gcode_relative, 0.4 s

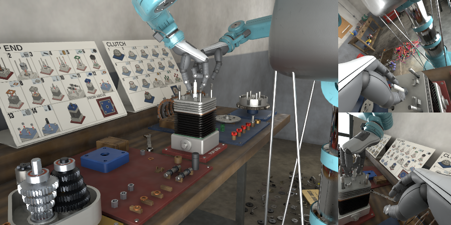R 515 -29 210, -32 39 -86, 52 84 19, 21, tips 15 29 125, 21 65 125, 4 65 125. L 413 111 195, 0 1 -100, 57 82 1, 7, tips 16 -31 124, 16 -64 125, 6 -43 70. Base. Camera -312 704 340, 80 -55 -23, -57 -82 -1

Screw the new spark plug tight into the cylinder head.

T1 G91 G1 X0.0 Y0.0 Z0.0 A0.0 B0.0 C0.0 S20.7
T2 G91 G1 X-0.4 Y0.2 Z-0.6 A0.1 B0.0 C42.8 S7.6
T2 M100 (middle) 0.0 0.1 1.1
